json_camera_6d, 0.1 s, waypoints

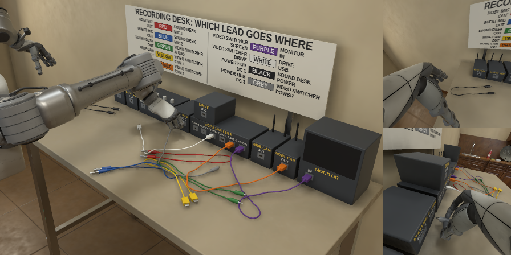R -60 -2 1572, 30 68 67, 69 33 -65, 0, tips 18 39 122, 20 61 123, 7 49 67, -11 46 60. L -615 -259 1640, 42 82 39, -6 46 -89, 104, tips 9 10 133, 25 -112 135, 6 -113 135, -11 -113 131. Base. Camera 1609, 0 -89 -45
{"right": {"position": [-0.060, -0.002, 1.572], "rotation": [0.662, -0.654, 0.366, 0.685, 0.331, -0.649], "gripper": 0.000, "thumb": [0.018, 0.039, 0.122], "index": [0.020, 0.061, 0.123], "middle": [0.007, 0.049, 0.067], "ring": [-0.011, 0.046, 0.060]}, "left": {"position": [-0.615, -0.259, 1.640], "rotation": [0.905, -0.352, -0.238, -0.056, 0.455, -0.889], "gripper": 0.104, "thumb": [0.009, 0.010, 0.133], "index": [0.025, -0.112, 0.135], "middle": [0.006, -0.113, 0.135], "ring": [-0.011, -0.113, 0.131]}, "base": [0.000, 0.000, 0.000]}

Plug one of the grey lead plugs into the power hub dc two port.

{"right": {"position": [-0.060, -0.001, 1.572], "rotation": [0.654, -0.664, 0.361, 0.691, 0.331, -0.643], "gripper": 0.000, "thumb": [0.014, 0.047, 0.119], "index": [0.021, 0.053, 0.119], "middle": [0.007, 0.048, 0.068], "ring": [-0.011, 0.045, 0.061]}, "left": {"position": [-0.616, -0.259, 1.640], "rotation": [0.907, -0.344, -0.245, -0.065, 0.458, -0.886], "gripper": 0.104, "thumb": [0.009, 0.010, 0.133], "index": [0.025, -0.112, 0.135], "middle": [0.006, -0.113, 0.135], "ring": [-0.011, -0.113, 0.131]}, "base": [0.000, 0.000, 0.000]}
